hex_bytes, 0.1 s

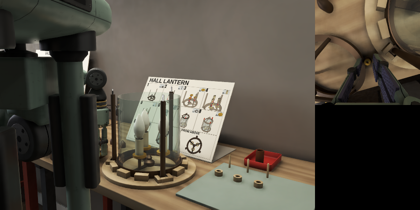R -203 325 946, 0 100 0, 51 0 -86, 28. Base. Camera 367, 0 18 98, 100 0 0

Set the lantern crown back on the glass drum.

7F77F67807ED81181FA60800800800
